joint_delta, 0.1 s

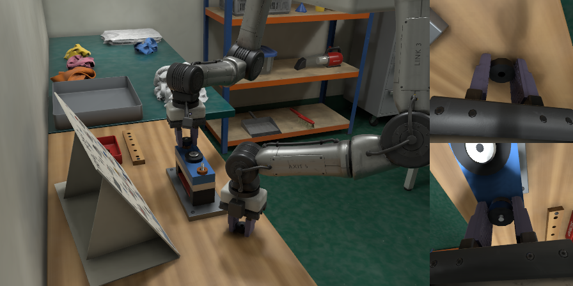R joints 3 9 -31 104 10 -102 133, 360 -105 126, 0 0 -100, 98 -18 0, 29. L joints 10 27 -53 90 24 -75 85, 334 161 14, 0 0 -100, -60 80 0, 29. Torso joints 577. Base. Camera 746 820 633, -40 -79 -46, -89 45 2

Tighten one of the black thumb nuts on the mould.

R500498501499499500504521 L500500500500500500500491
